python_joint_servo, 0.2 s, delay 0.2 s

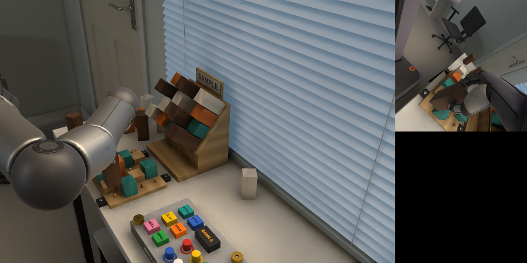R joints 123 86 47 140 -71 -52 -45, 300 -123 865, 1 0 -100, 3 100 0, 31, tips 13 16 104, 20 60 105, 6 60 105, -8 36 46. Torso joints 706. Base. Camera 53 -878 1390, 48 71 -51, 83 -56 0
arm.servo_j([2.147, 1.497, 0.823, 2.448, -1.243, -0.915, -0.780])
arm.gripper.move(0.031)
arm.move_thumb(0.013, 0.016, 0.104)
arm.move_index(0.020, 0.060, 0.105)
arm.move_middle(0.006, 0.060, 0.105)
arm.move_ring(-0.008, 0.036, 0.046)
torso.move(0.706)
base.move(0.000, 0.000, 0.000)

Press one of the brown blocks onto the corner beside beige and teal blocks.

arm.servo_j([2.108, 1.469, 0.788, 2.440, -1.299, -0.853, -0.771])
arm.gripper.move(0.017)
arm.move_thumb(0.014, 0.032, 0.101)
arm.move_index(0.019, 0.052, 0.103)
arm.move_middle(0.005, 0.052, 0.103)
arm.move_ring(-0.008, 0.036, 0.047)
